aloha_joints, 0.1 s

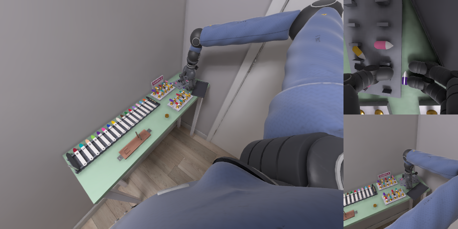R joints 113 59 -123 103 -66 3 -59, 780 -462 6, 17 3 -99, -97 -20 -17, 24, tips 0 -24 158, 15 23 159, -15 22 160. Torso joints 599. Base. Camera 125 -40 570, 58 -27 -77, -42 -91 0
[1.973, 1.023, -2.153, 1.794, -1.150, 0.054, -1.026, 0.16, 0.000, -0.024, 0.158, 0.015, 0.023, 0.159, -0.015, 0.022, 0.160, 0.599, 0.000, 0.000, 0.000]

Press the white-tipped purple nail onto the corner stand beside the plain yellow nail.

[1.970, 1.019, -2.152, 1.790, -1.147, 0.053, -1.026, 0.16, 0.000, -0.024, 0.159, 0.015, 0.024, 0.161, -0.015, 0.023, 0.161, 0.599, 0.000, 0.000, 0.000]
